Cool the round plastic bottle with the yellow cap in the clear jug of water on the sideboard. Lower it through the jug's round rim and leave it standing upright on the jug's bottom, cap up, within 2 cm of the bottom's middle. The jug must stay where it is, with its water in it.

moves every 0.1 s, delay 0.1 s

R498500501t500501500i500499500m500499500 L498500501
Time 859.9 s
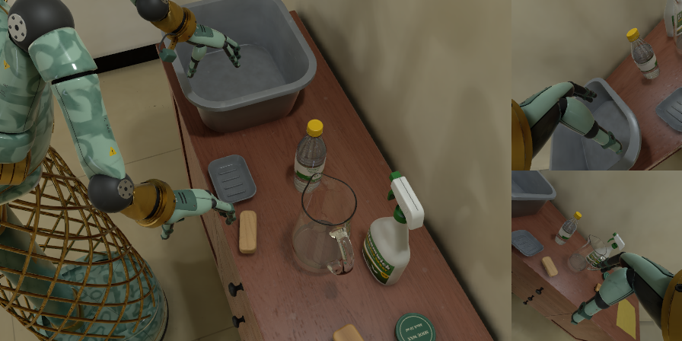C556 R478684348500600500594500534081t513490603i518589604m503590605e436606373 L480698446500600500406500467080t513510603i518411604m503411605e420618458

R503501508500499499500t500504501i500498501
R511502518501498498500t500515504i500490503m500494501
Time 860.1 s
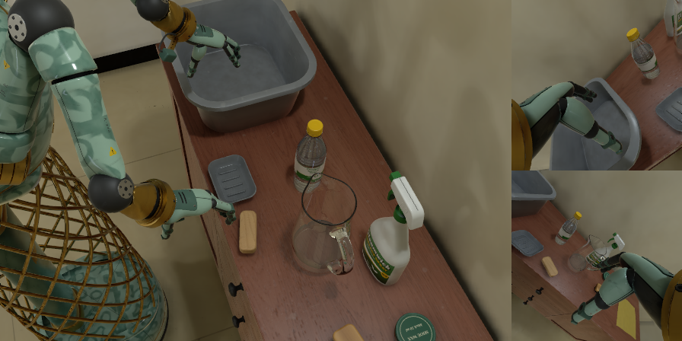C556 R478684348500600500594500534081t513490603i518588605m503589605e436606373 L480698446500600500406500467080t513510603i518411604m503411605e420618458

R520504529502497497500t500504501i500497501m500499500
R527505538502496496500t500510501i500493501m500498500
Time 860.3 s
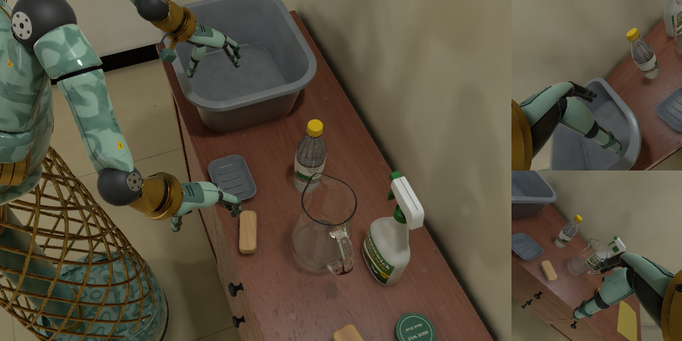C556 R481685353502600501593498535075t513498605i518583606m503586606e437607376 L480698446500600500406500467080t513510603i518411604m503411605e420618458

R530506543502495495500t500499499i500501499m500497499e505507509
R531506544502495495500t500499499i500502499m500496500e505504501
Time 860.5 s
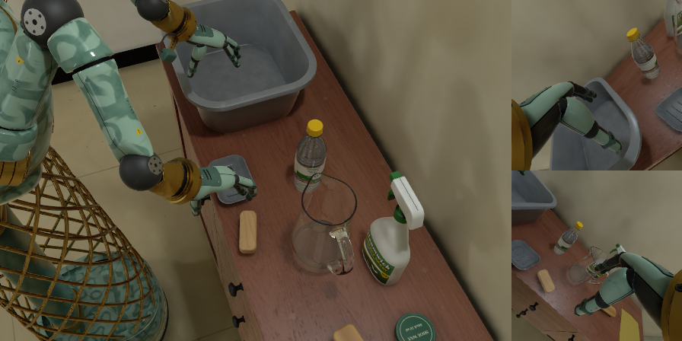C556 R488686362504600502592496539069t513501606i518579607m503586605e438609380 L480698446500600500406500467080t513510603i518411604m503411605e420618459

R530505544503495495500t500499499i500504498m500495500e508505497
R530505544503495495500t500502499i500503498m500495500e512509500
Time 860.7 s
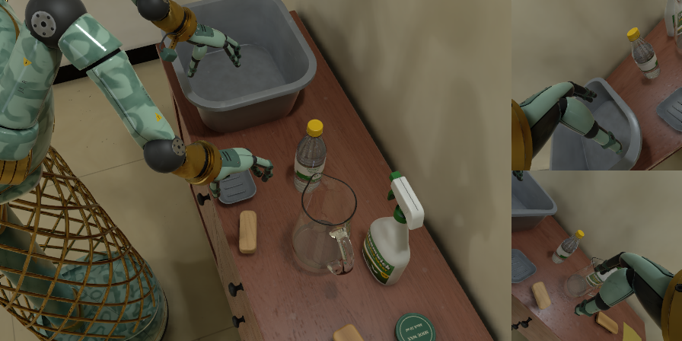C556 R496688371507600503590492542069t513499605i518579607m503583605e438610380 L480698447500600500406500467080t513510603i518411604m503411605e420618458

R531505543502496495500t500504500i500497498m500495500e515513505
R531505544502497496500m500495500e517516503
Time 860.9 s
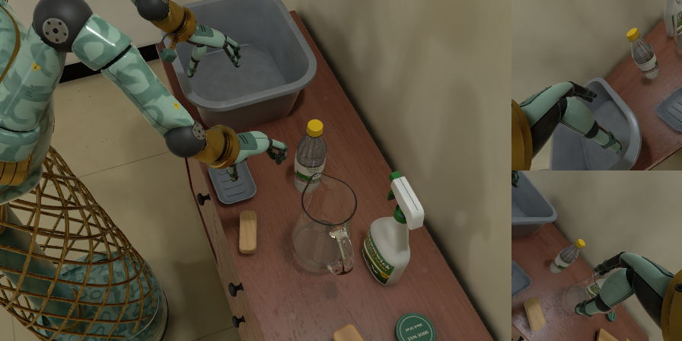C556 R502689381510599505589489545066t513501604i517579607m503580605e440611380 L480698446500600500406500467080t513510603i518411604m503411605e420618458

R531505545502497496500t500504500i500508498m500495500e518519503
R532505544502497496500t500504500m500495500e519524507
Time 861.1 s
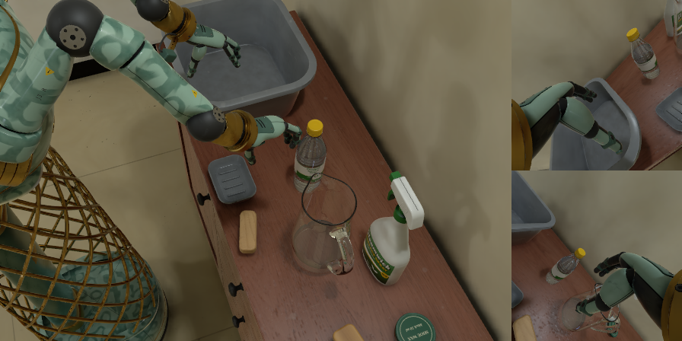C556 R510690390512599506587487547061t513503605i517576606m504577605e443614381 L480698446500600500406500467080t513510603i518411604m503411605e420618458

R530505541t500504500i500508499m500495500
R527504538501499498500t500504500i500496501m500499500
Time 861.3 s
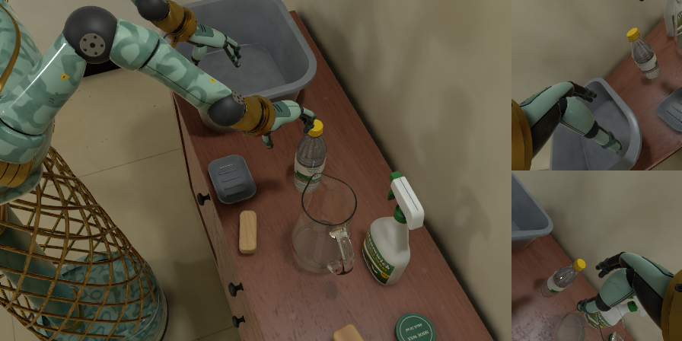C556 R517692400513599508586485549062t513505605i518586605m504574605e447618382 L480698446500600500406500467080t513510603i518411604m503411605e420618458

R522503531t501514500i500487502m500496500
R515502522t500501500i500495500m500498500
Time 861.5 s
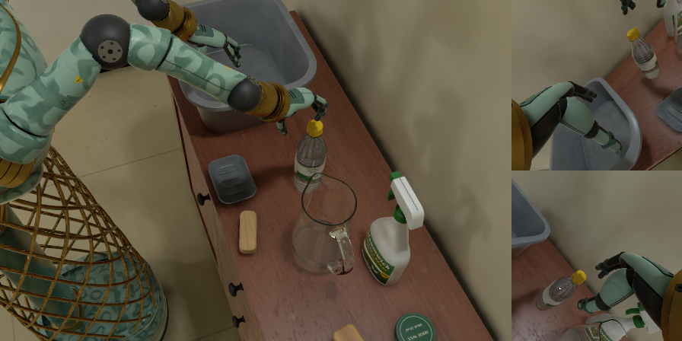C556 R523693408514599508586484549057t513508605i517582606m504573605e450624385 L480698446500600500406500467080t513510603i518411604m503411605e420618458

R507501513i500497498
R501500505
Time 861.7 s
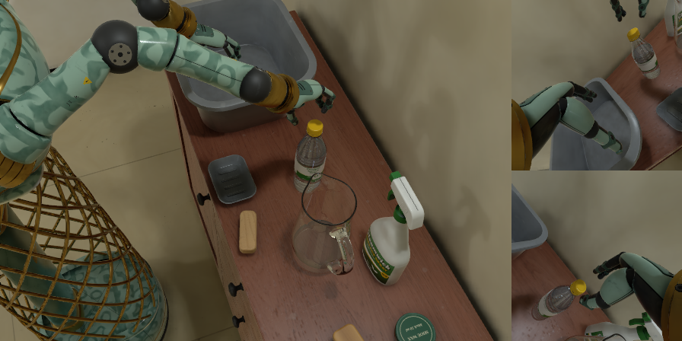C556 R526693412514599508586484549048t513512605i517575608m504571605e451629388 L480698447500600500406500467080t513510603i518411604m503411605e420617458

hold
Rt500501500i500499499
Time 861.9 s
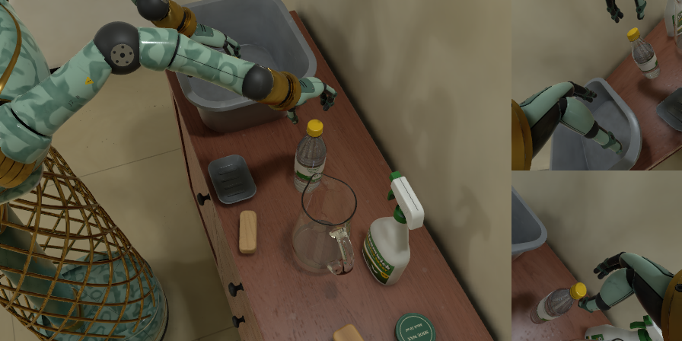C556 R527693413514599508586483549051t513509605i517574606m504571605e452630389 L480698446500600500406500467080t513510603i518411604m503411605e420617458

Rt500513499i500497501m500496500
Rt500499500i500496500m499500500
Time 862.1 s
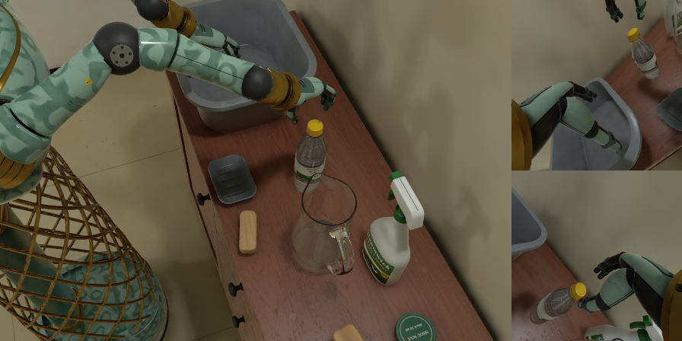C556 R527693413515599508586483549051t513509605i517574605m504571605e452630389 L480698446500600500406500467080t513510603i518411604m503411605e420617458

Rm500501500
R495500498t500493500
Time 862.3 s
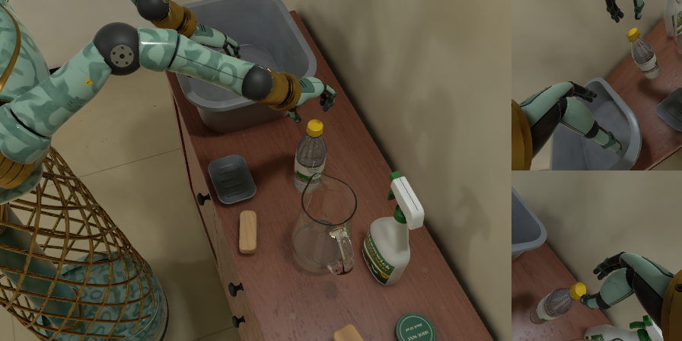C556 R527693413515599508586483549045t513513605i517571606m503569605e452630389 L480698446500600500406500467080t513510603i518411604m503411605e420617458

Rt500497500
hold
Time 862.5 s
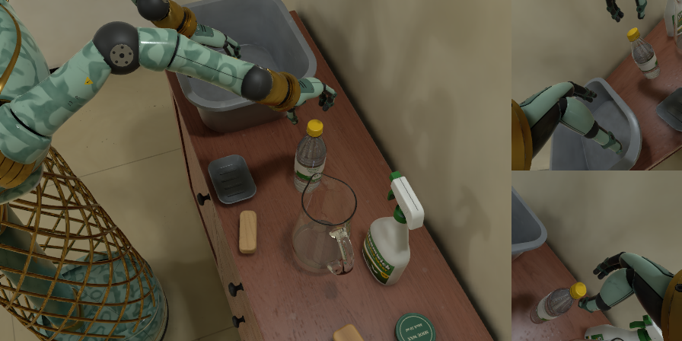C556 R526693412515599508586483549050t513508605i517571605m503570605e451630388 L480698446500600500406500467080t513510603i518411604m503411605e420618458

hold
R500508500
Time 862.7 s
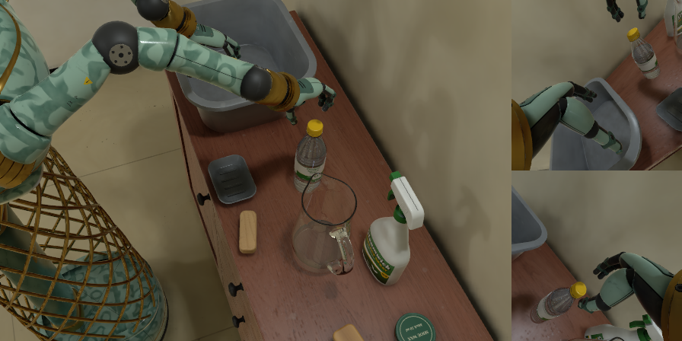C556 R526693412515599508586483549050t513508605i517571605m504571605e451630388 L480698446500600500406500467080t513510603i518411604m503411605e420617458

R504515501501499499500t500501500
R506519501t500506500i500496500m500498500
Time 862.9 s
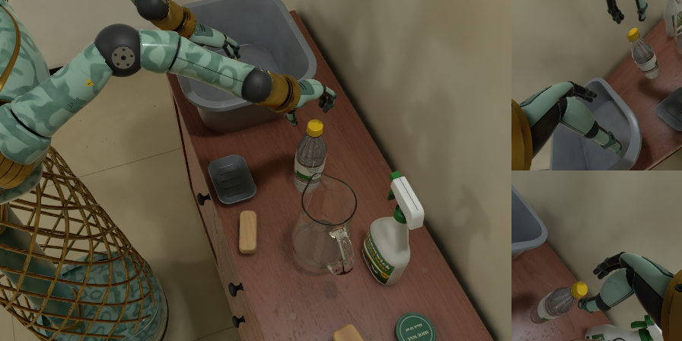C556 R527695413515599508585483549050t513508605i517571605m504571605e452631388 L480698446500600500406500467080t513510603i518411604m503411605e420617458

R506520501t500503500i500497500m500497500
R503518501t500504500m500498500
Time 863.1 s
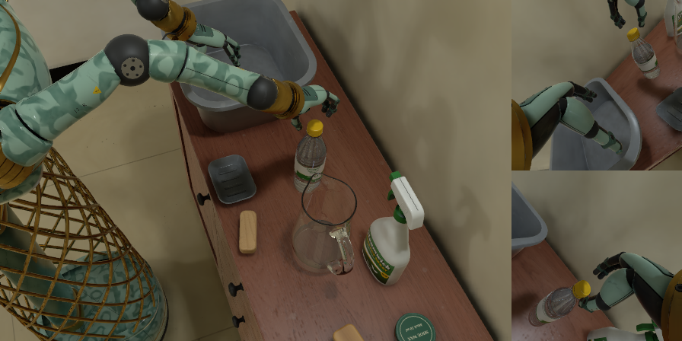C556 R529699413515598509585482549046t513511605i517569605m504570605e454635387 L480698446500600500406500467080t513510603i518411604m503411605e420618458

R499515500t500510499i500494499m500496499
R497511499t500501500i500499500m500499500
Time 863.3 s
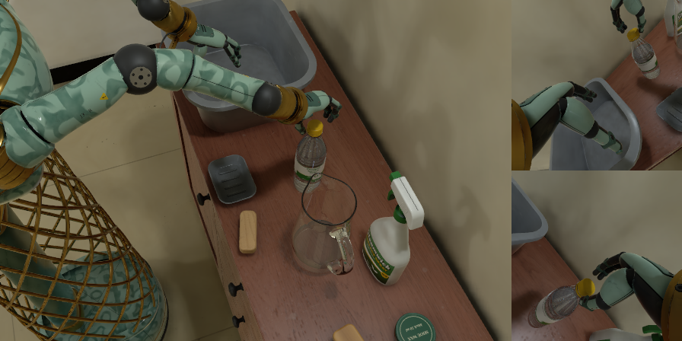C556 R531703413515598509585482549043t513512605i517568605m504568605e456639387 L480698446500600500406500467080t513510603i518411604m503411605e420617458

R496508499t500507499i500494500m500496500
R496504499t500497500i501500500m500498500
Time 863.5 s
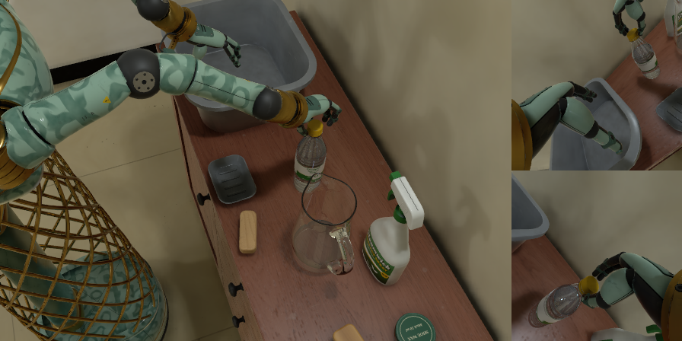C556 R531706413515598509585482549037t513516604i517565605m504567605e457641387 L480698446500600500406500467080t513510603i518411604m503411605e420617458

Rt500498500
hold
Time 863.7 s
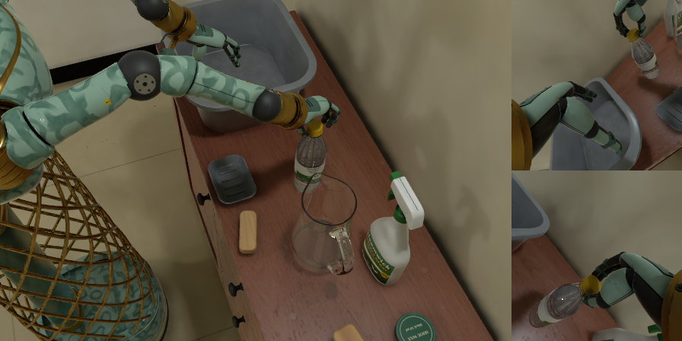C556 R531706413515598509585482549035t513516604i518563605m504565605e457642387 L480698446500600500406500467080t513510603i518411604m503411605e420617458

Rt500504500i500496500m500496500
hold
Rm500496500
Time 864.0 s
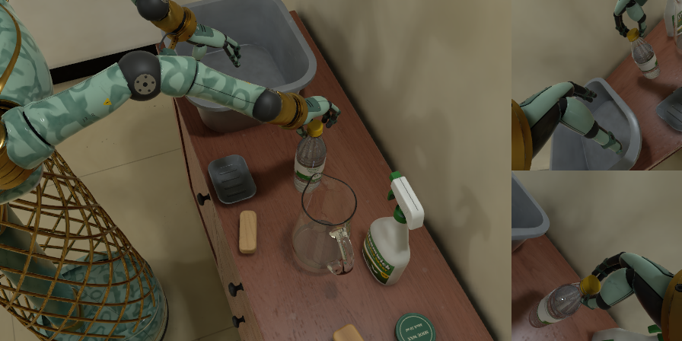C556 R531706413515598509585482549036t513515604i518564605m504564605e457642387 L480698446500600500406500467080t513510603i518411604m503411605e420617458

Rt500504500i500496500m500496500
Rt500499500i500496500m500496500
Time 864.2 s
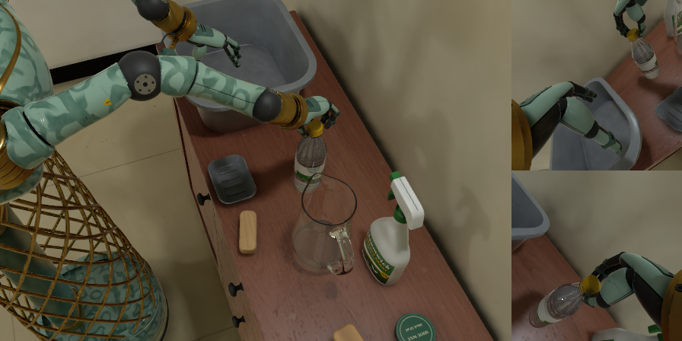C556 R531706413515598509585482549030t513518604i518561605m504561605e457642387 L480698446500600500406500467080t513510603i518411604m503411605e420617458

Ri500501500m500496500
Rm500496500
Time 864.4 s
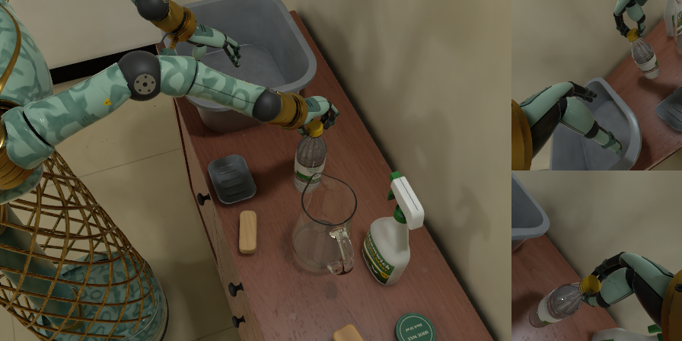C556 R531706413515598509585482549028t513518604i518560605m504558605e457642387 L480698446500600500406500467080t513510603i518411604m503411605e420617458

Rm500496500
Rt500504500i500497500m500499500
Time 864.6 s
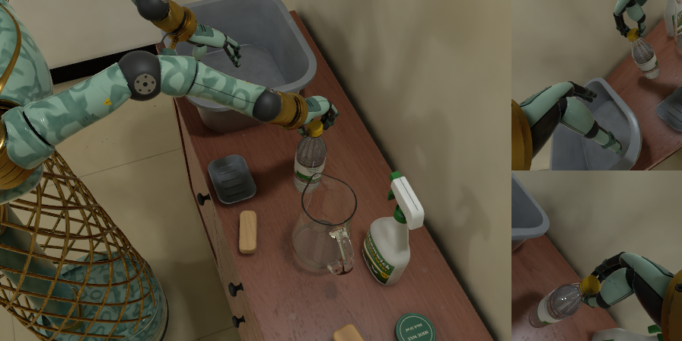C556 R531706414515598509585482549029t513517604i518561605m504557605e457642387 L480698446500600500406500467080t513510603i518411604m503411605e420617458

Rt501510498i499493499m500499499
hold
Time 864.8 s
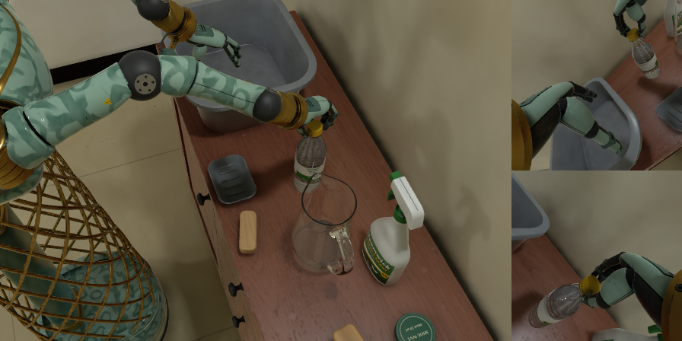C556 R531706414515598509585482549029t513517604i518560605m504556605e457642387 L480698446500600500406500467080t513510603i518411604m503411605e420617458

Rt501509498i500494499m500497499
Rt501510498i500493498m500496498
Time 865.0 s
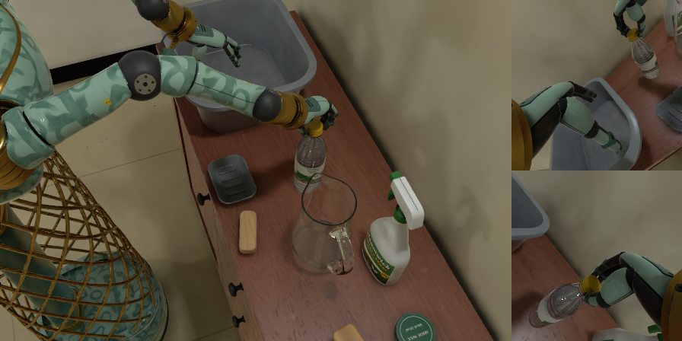C556 R531706413515598509585482549026t513519604i518559605m504557605e457642387 L480698446500600500406500467080t513510603i518411604m503411605e420617458

Rt501512497i500491498m500495498
hold
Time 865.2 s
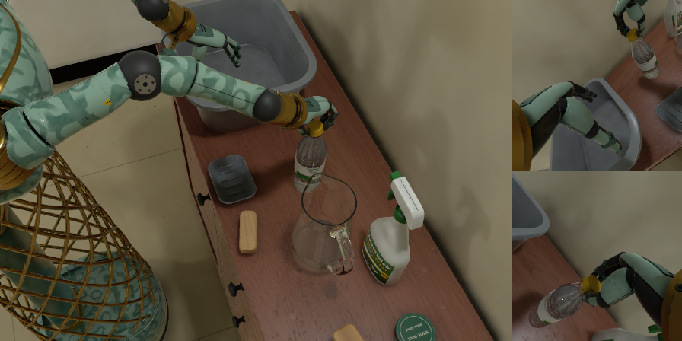C556 R531706413515598509585482549026t513519604i518559605m503556605e457642387 L480698446500600500406500467080t513510603i518411604m503411605e420617458

Rt501513497i499491498m500495499
hold
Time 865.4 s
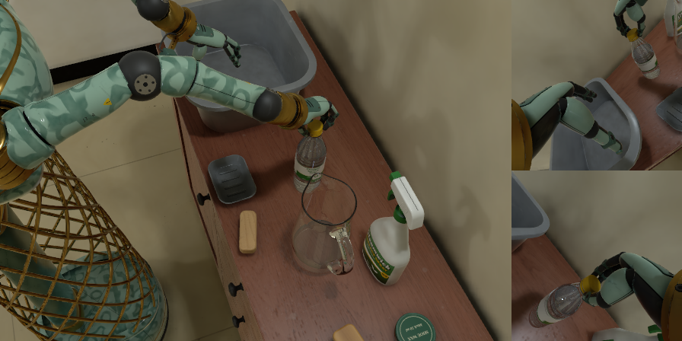C556 R531706413515598509585482549025t512520604i518558605m503556604e457642387 L480698446500600500406500467080t513510603i518411604m503411605e420617458

R495499499
R494499499
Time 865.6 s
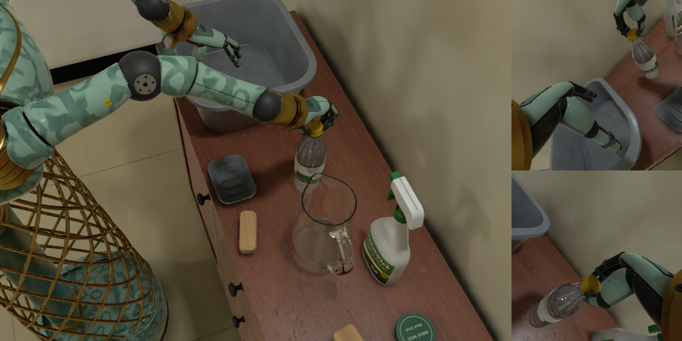C556 R531706413515598509585482549025t512520604i518558605m503556605e457642387 L480698446500600500406500467080t513510603i518411604m503411605e420617458

R494499499
hold
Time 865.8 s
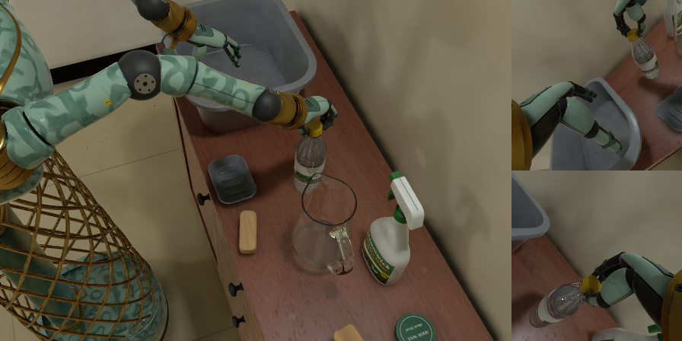C556 R531706413515598509585482550025t512520604i518558605m503556605e457641387 L480698446500600500406500467080t513510603i518411604m503411605e420617458

hold
R496488500500501500500
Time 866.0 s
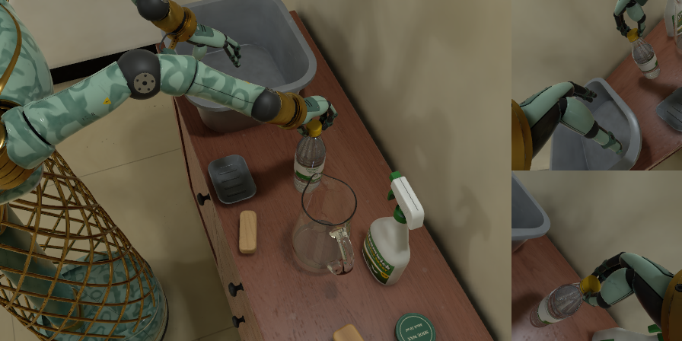C556 R530706414515598509585482549025t512519604i518558605m503556605e457641387 L480698446500600500406500467080t513510603i518411604m503411605e420617458

R496476501
R495463503500501500500t502515497i500491498
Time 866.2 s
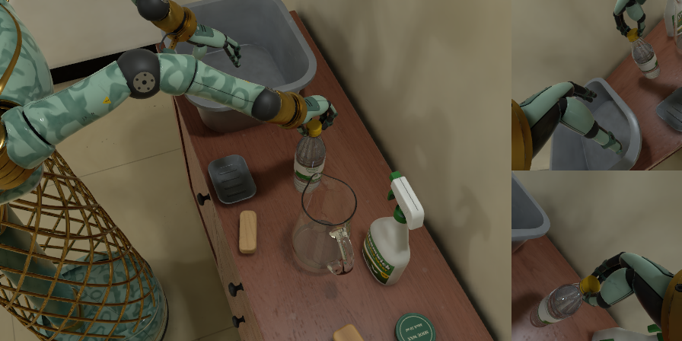C556 R531705414515598509585482549025t512519604i518558605m503555605e456640387 L480698446500600500406500467080t513510603i518411604m503411605e420617458

R493452504500502500500t502517496i500489497
R492445504500503500500t502519495i500488497m501494498
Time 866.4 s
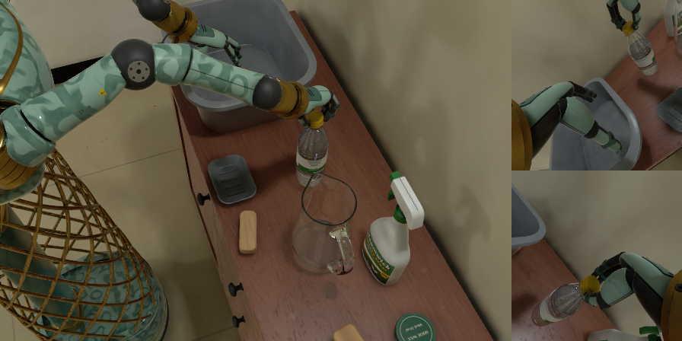C556 R531698414515598509586483549025t512519604i518558605m503555605e454636389 L480698446500600500406500467080t513510603i518411604m503411605e419617458

R492443504500503500500
R493443503500504500500t502521494i499486496m500493497
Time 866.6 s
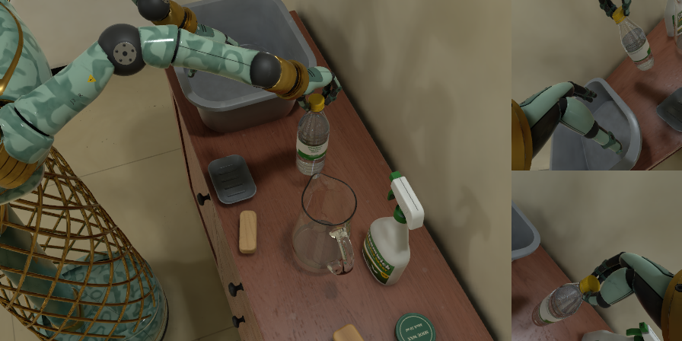C556 R530686415515599508587483547024t513520604i518558605m503555605e451632391 L480698446500600500406500467080t513510603i518411604m503411605e419617458

R494444499500504500500
R495448494500505500500
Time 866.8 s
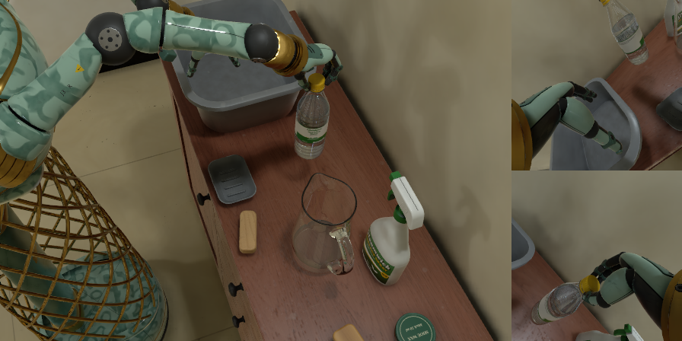C556 R529673416515599508588483544024t513520604i518558605m504555605e448628392 L480698446500600500406500467080t513510603i518411604m503411605e419617458

R496454488500505500500
R497462479500505500500
